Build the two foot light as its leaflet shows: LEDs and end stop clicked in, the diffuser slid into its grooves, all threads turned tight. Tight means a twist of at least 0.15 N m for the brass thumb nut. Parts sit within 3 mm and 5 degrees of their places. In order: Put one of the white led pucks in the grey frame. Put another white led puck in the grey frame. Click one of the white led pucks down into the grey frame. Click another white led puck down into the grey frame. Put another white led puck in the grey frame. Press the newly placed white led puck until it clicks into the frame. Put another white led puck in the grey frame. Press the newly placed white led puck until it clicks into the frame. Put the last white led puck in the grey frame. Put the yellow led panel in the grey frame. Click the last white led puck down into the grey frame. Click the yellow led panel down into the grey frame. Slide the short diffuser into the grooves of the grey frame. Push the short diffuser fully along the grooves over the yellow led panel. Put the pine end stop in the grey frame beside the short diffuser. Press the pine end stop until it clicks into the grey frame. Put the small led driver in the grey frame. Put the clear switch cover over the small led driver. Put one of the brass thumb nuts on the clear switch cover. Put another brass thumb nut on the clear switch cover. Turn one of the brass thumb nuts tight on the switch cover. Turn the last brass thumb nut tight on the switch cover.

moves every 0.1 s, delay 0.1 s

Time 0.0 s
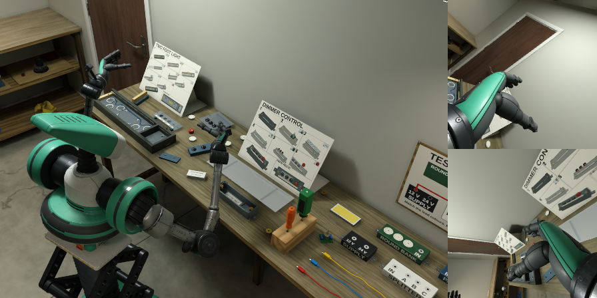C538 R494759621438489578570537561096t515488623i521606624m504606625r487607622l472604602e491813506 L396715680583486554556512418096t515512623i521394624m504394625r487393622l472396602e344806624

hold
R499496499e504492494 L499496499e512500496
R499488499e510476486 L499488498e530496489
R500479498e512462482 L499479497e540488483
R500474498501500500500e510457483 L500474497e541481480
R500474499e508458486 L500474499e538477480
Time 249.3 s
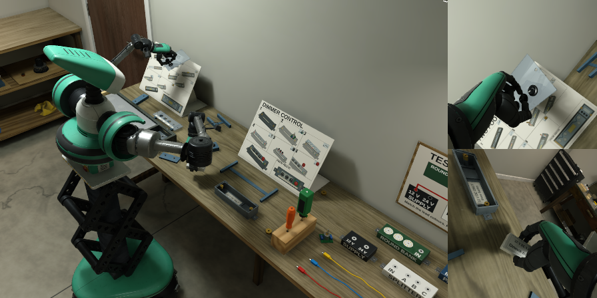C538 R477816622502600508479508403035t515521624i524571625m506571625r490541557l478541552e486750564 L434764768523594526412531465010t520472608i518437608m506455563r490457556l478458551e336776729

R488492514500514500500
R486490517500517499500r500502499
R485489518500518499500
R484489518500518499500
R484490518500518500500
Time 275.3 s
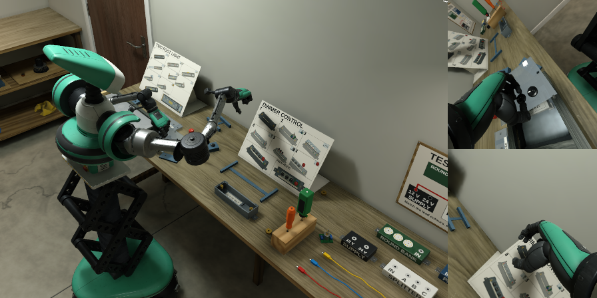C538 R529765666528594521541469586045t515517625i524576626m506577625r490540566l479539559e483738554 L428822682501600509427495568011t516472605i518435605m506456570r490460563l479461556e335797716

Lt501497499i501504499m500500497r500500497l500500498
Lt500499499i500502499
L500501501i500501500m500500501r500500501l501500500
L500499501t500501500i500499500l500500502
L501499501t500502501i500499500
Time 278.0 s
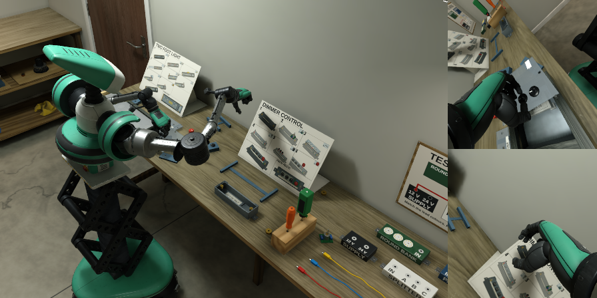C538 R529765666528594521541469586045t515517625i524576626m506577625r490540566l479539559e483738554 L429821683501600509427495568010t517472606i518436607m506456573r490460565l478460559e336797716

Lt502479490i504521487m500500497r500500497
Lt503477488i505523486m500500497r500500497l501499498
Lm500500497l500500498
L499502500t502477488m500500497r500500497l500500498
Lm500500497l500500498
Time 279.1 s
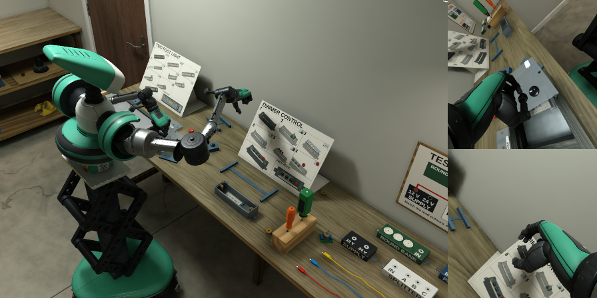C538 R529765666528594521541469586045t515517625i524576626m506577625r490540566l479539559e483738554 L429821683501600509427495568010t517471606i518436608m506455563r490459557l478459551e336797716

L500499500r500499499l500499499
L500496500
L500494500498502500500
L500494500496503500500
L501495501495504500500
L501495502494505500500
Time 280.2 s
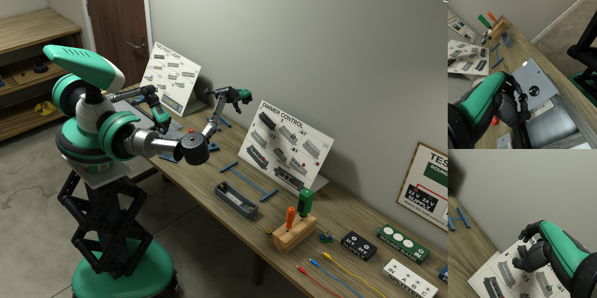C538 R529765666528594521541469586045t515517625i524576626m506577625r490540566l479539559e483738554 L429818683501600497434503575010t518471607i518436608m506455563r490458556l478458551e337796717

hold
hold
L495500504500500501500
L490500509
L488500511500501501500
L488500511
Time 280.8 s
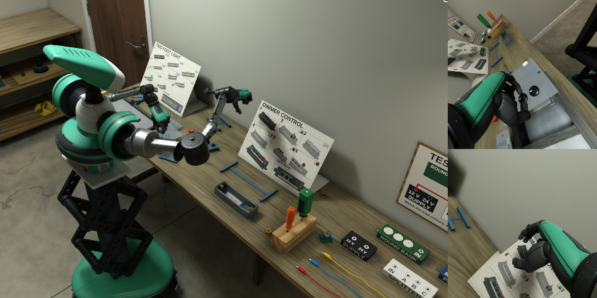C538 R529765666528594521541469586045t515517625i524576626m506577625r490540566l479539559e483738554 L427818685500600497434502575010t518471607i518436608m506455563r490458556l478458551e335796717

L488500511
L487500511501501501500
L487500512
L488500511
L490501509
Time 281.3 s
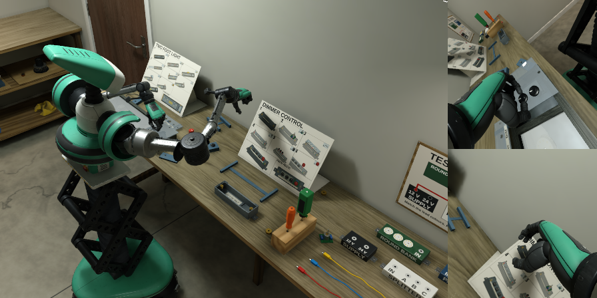C538 R529765666528594521541469586045t515517625i524576626m506577625r490540566l479539559e483738554 L420818691499600498435501576010t518471607i518436608m506455563r490458556l478458551e328793719

L493502507
L496502504500501501500
hold
L500499500
Lt501478487i505524484m500500499r500499500
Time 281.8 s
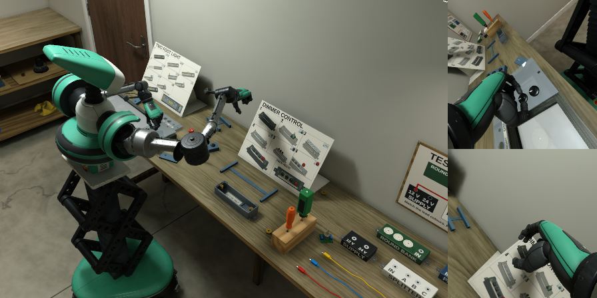C538 R529765666528594521541469586045t515517625i524576626m506577625r490540566l479539559e483738554 L417819694498600498436500577010t518471607i518436608m506455563r490458556l478458551e325791719

hold
hold
hold
L500500499501499499500
L499501499501499498500
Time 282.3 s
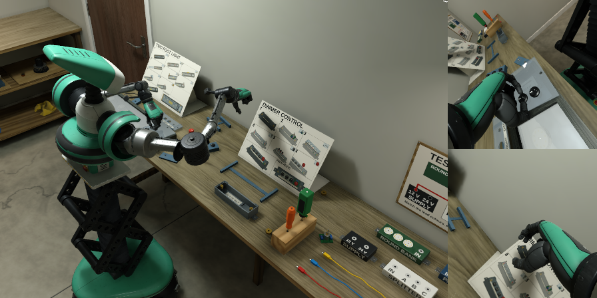C538 R529765666528594521541469586045t515517625i524576626m506577625r490540566l479539559e483738554 L417819694498600499436500577010t517471607i518436609m506455562r490457556l478458551e325791719

L499503499
L499504500
L500504500
L500505500
L500505500501500500500
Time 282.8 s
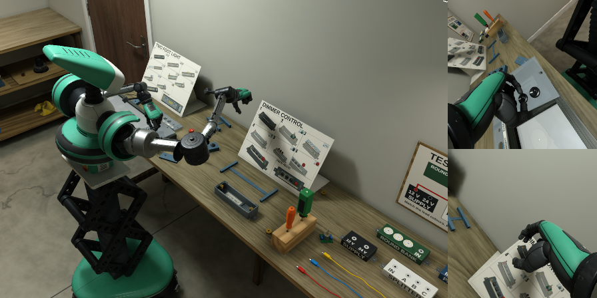C538 R529765666528594521541469586045t515517625i524576626m506577625r490540566l479539559e483738554 L417820694501600499435501576010t516471607i518437608m506455562r490457556l478458551e323791719

hold
hold
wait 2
L499501500
L499499500
L500497500501499501500
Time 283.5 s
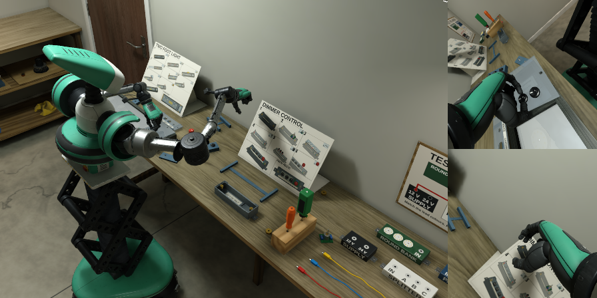C538 R529765666528594521541469586045t515517625i524576626m506577625r490540566l479539559e483739554 L417820694501600499435502576010t516471607i518436608m506455562r490457556l478458551e323791718

L500496500502498501500
L499496500503496501500
L499497500504495500500
L500497499503495500500
L500498499503496500500t504478487
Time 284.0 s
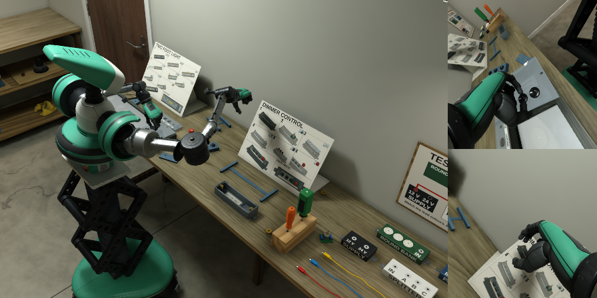C538 R529765666528594521541469586045t515517625i524576626m506577625r490540566l479539559e483738554 L417818694500600503431498572010t516471607i518436609m506455562r490457556l478458551e323790719

L500499499502497500500
hold
hold
hold
hold
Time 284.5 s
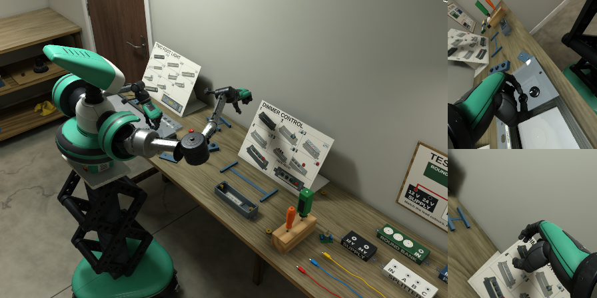C538 R529765666528594521541469586045t515517625i524576626m506577625r490540566l479539559e483738554 L417818694499600506428495569010t517471607i518436609m506455562r490457556l478458551e322790719

L500499500500501499500
L499498501500501498500
L499499500500501497500
L500501500
L500502500
L500502500
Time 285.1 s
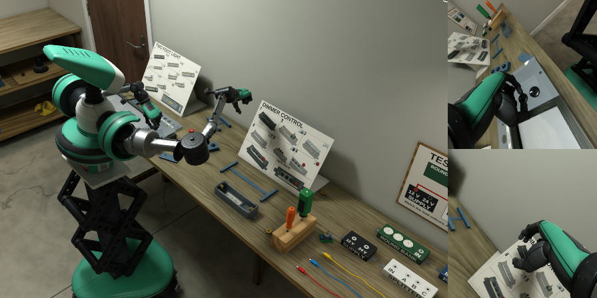C538 R529765666528594521541469586045t515517625i524576626m506577625r490540566l479539559e483738554 L417818694503600506429497570010t517471607i518436609m506455562r490457556l478458551e321790719

hold
L500500500
hold
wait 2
L500500500500501500500
L501500499500502500500
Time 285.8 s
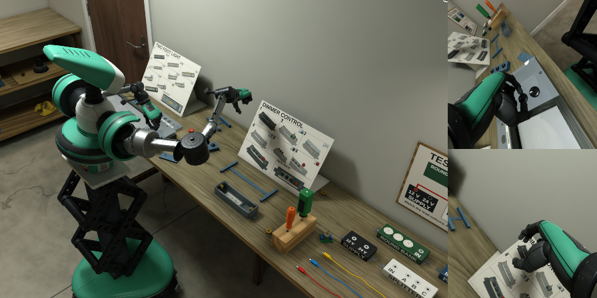C538 R529765666528594521541469586045t515517625i524576626m506577625r490540566l479539559e483738554 L417819694503600506429497570010t517471607i518436609m506455562r490457556l478458551e321790719

L501501499
L500502500
L500502500
L500502500
hold
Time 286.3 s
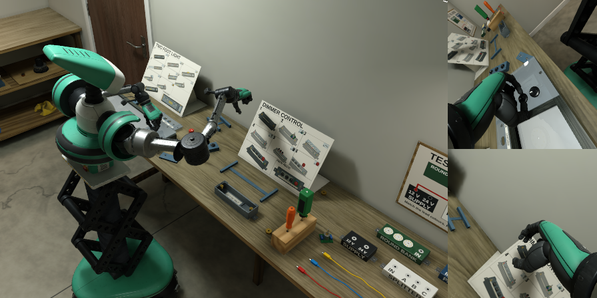C538 R529765666528594521541469586045t515517625i524576626m506577625r490540566l479539559e483738554 L417820694503600506430497571010t517471607i518436609m506455562r490457556l478458551e321791718

hold
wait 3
L499502500
L499504501499500501500
L500505501498500501500
L500505500498500500500
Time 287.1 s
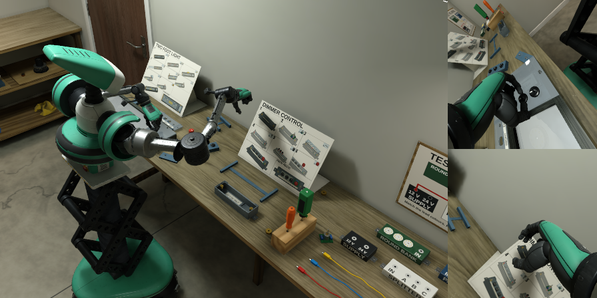C538 R529765666528594521541469586045t515517625i524576626m506577625r490540566l479539559e483738554 L417822694502600505430497571010t517471607i518436609m506455562r490457556l478458551e321791718

hold
L500501500
L500500500500500501500
hold
hold
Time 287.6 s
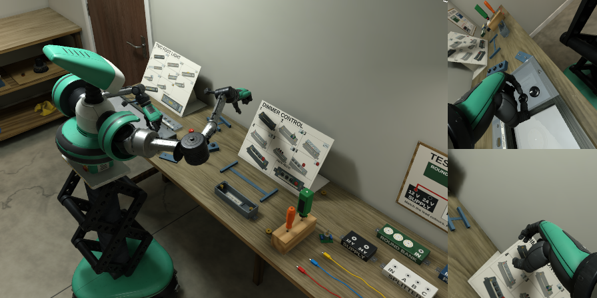C538 R529765666528594521541469586045t515517625i524576626m506577625r490540566l479539559e483738554 L417823694501600504430498571010t517471607i518436608m506455562r490457556l478458551e321791718

L500501500t503482490i503519489
Lt501494497i501507497
Lt500501500i500499500
Lt500502500
Lt500502500i500498500
Lt500503500i500497501
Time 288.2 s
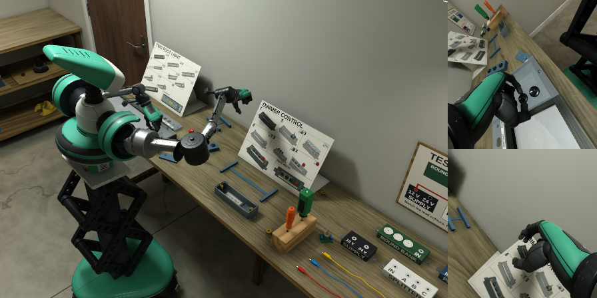C538 R529765666528594521541469586045t515517625i524576626m506577625r490540566l479539559e483738554 L417823694501600504430498571012t517473607i518435608m506455562r490457556l478458551e321791718

Lt499506501i499493501m500500502r500501501l500501501
Lt499510500i498487500m500501506r500500503l501503503
Lt497508500i497485499m500502507r500501504l501502505
Lt499505499i497488499m500501507r500503504l500501503
Lt500501499m500500506r500503504l500499504
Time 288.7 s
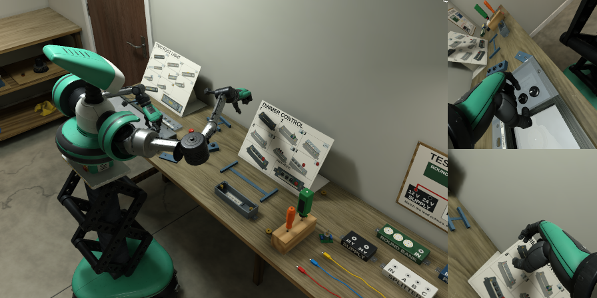C538 R529765666528594521541469586045t515517625i524576626m506577625r490540566l479539559e483738554 L417823694501600504430498571028t515483607i516422607m506457569r490458560l479460554e321791718

Lr500502504l500500503
L500498500i499499501r500500502
L500489500t500499500i499501501r500500502l500500502
L500479500i500503501m500500501l500500501
L500472500i500505500r500500502
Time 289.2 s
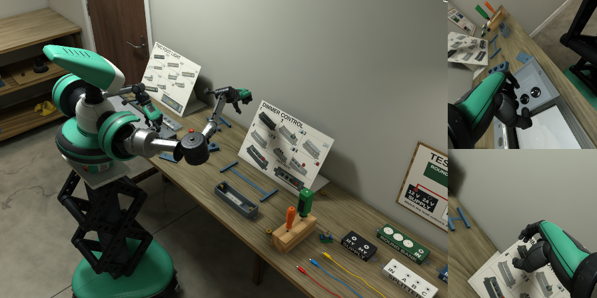C538 R529765666528594521541469586045t515517625i524576626m506577625r490540566l479539559e483739554 L417820694501600504430498571030t516483607i515419607m506457574r490461564l478460558e321791718

L500469500r500499501l501501501
L500471500i500503500
L499476499i500501500
L500486499
L500495500
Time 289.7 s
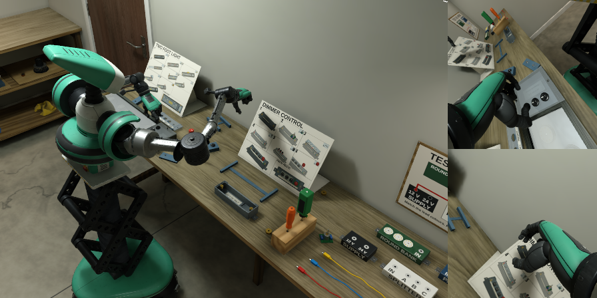C538 R529765666528594521541469586045t515517625i524576626m506577625r490540566l479539559e483738554 L417806694501600504430498571027t516482607i516423608m506457574r490460566l479461560e325788722

hold
hold
hold
R508504491500503500500t500503500i500498500m500499500 L501496507501497497500
R516509482500506500500t500508499i500496499m500496499r500501499l500500499 L503491515502493493500
R524514472500509500500t500503500i500498500m500498500r500501500l501500500 L504487522503490490500
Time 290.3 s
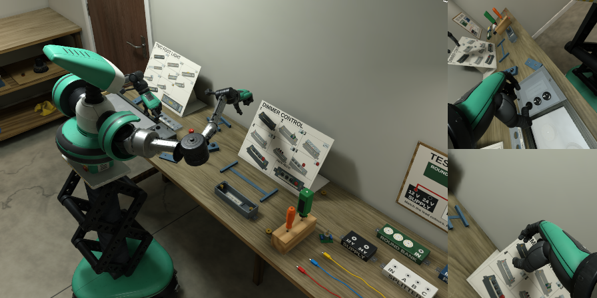C538 R531766663528594520543469584043t515518625i524575626m506577625r490540566l479539559e482739553 L418804696504600505428500569027t516482607i516423608m506457574r490460566l479461560e325787722

R530516466501510500500t500499500m500499500l500500501 L504485527503487489500
R533518463501511500500r500500501l500500501 L505483530503486489500
R534518462501512500500 L506482532503485489500
R533519463501512500500 L507481535503484490500
R532518465501511500500 L508479537501483492500
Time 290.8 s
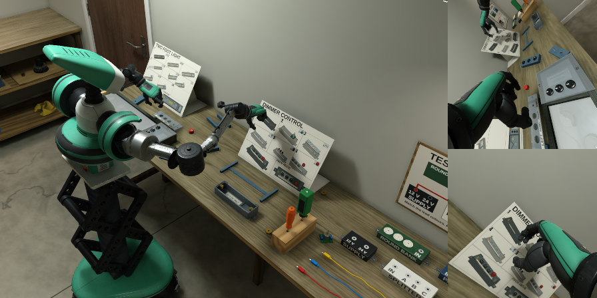C538 R548775645531594516559468574040t515519624i524574626m506575625r490540566l479539560e479744545 L421795712521597514414512550027t516482607i516423608m506457574r490460566l479461560e315783721

R526514471500509500500 L509478538500482494500
R519510478500507499500 L509478540499482496500
R510505489 L509477541498482497500
R503502496500501500500 L509477541498482497500
L510477540498482496500
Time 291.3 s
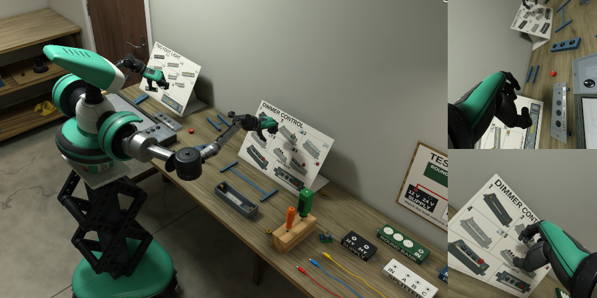C538 R559781633534593513568467566040t515519624i524574626m506575625r490540566l479539560e477746542 L426784733524595520404520519027t516482607i516423608m506457574r490460566l479461560e317780723

L510477540498481496500
L509477540498481496500
L510477540498482496500
L510478540498482496500
L509478539498483495500
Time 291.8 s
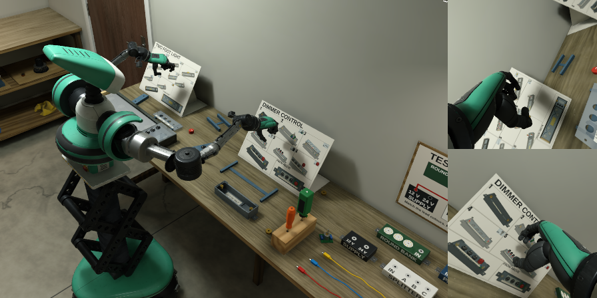C538 R558781633533593513568467566040t515519624i524574626m506575625r490540566l479539560e477746542 L431772756523594523405527485027t516482607i516423608m506457574r490460566l479461560e326778727

L507482532499485496500
L506487523499489497500
L504492512500494499500
L501497504
hold
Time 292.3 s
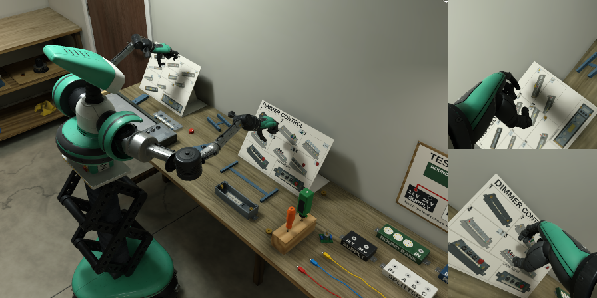C538 R558781633533593513568467566040t515519624i524574626m506575625r490540566l479539560e477746542 L434764769523594526411531465027t516482607i516423608m506457574r490460566l479461560e335775730

hold
hold
B500498500
B500493500
B500484500
B500475500
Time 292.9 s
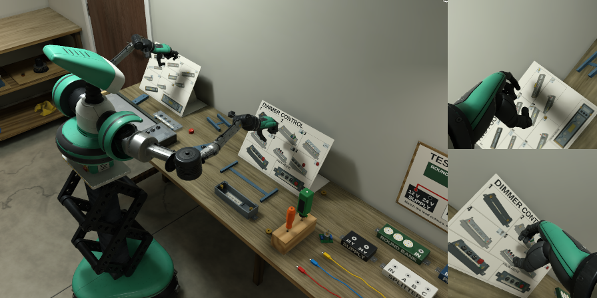C538 R559781633534593512568467566040t515519624i524574626m506575625r490540566l479539560e478746541 L434765768523594526411531465027t516482607i516423608m506457574r490460566l479461560e336775729

L503498496500500500500 B500466500
B501460499
B501454499
B500449499
B500445500
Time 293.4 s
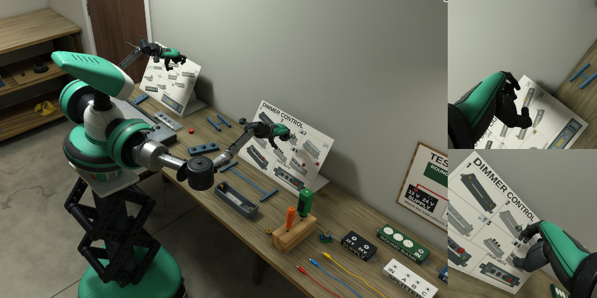C538 R572781619533593513568467566040t515519624i524574626m506575625r490540566l479539560e491746527 L448764754523594526411531466027t516482607i516423608m506457574r490460566l479461560e349775715

B501444500
B501443499
B500443499
B500444499
B501447500
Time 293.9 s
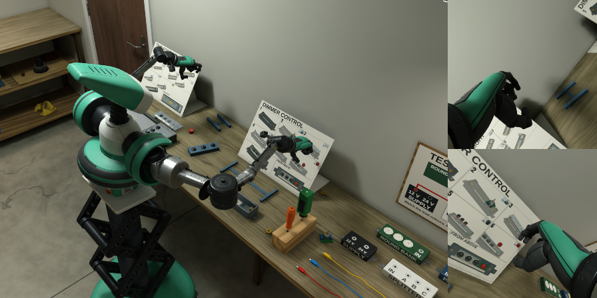C538 R593781596533593513568467566040t515519624i524574626m506575625r490540566l479539560e511746505 L469765732523594526411531466027t516482607i516423608m506457574r490460566l479461560e370775693

B501452500
B500458500
R499499502 B500464499
B500471499
B500480500
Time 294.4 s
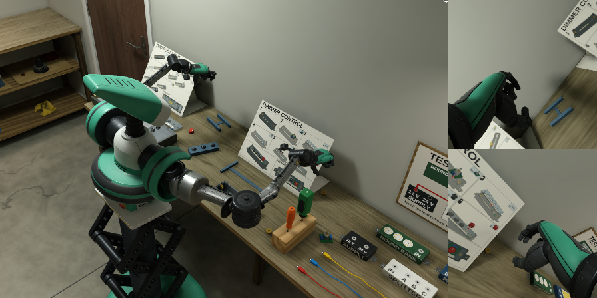C538 R610781578533593513568467565040t515519624i524574626m506575625r490540566l479539560e528746487 L486764713523594526411531466027t516482607i516423608m506457574r490460566l479461560e387775675

B500489500
hold
hold
hold
hold
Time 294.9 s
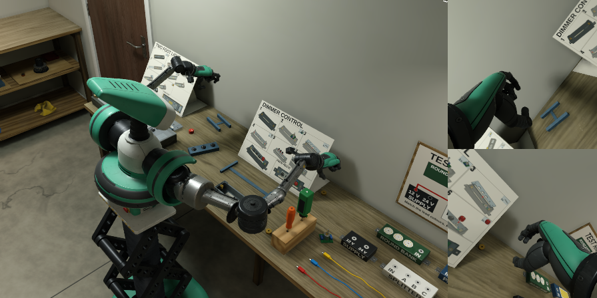C538 R614781574533593513568467565040t515519624i524574626m506575625r490540566l479539560e532746483 L490765710523594526411531466027t516482607i516423608m506457574r490460566l479461560e391775671

hold
R505511504499500503500
R509522510498500506500
R512532517497500508500
R515538519496500510500
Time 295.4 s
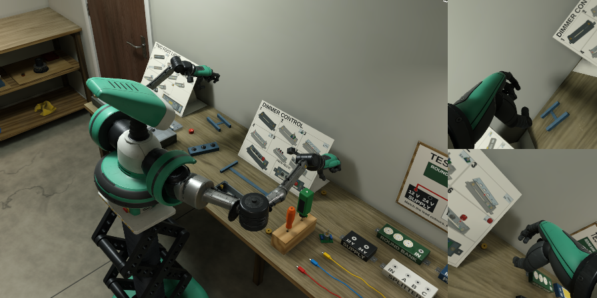C538 R615786576529595511569471566040t515519624i524574626m506575625r490540566l479539560e534746486 L490764709523594526411531466027t516482607i516423608m506457574r490460566l479461560e391775671

R516542520496500511500
R517542519496500511500
R517542519496500511500
R516540518497500510500
R513534516497500508500
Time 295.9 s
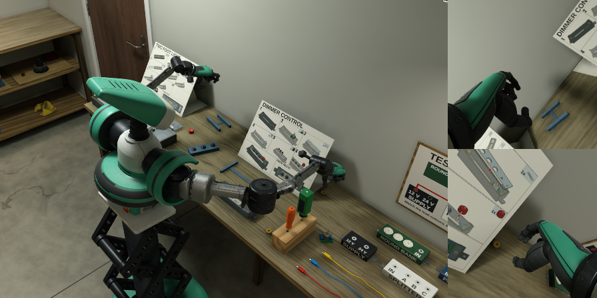C538 R623808586509599504573491568040t515519624i524574626m506575625r490540566l479539560e542750508 L490764710523594526411531466027t516482607i516423608m506457574r490460566l479461560e391775671

R510526512497500506500
R505514507499500503500
hold
hold
hold
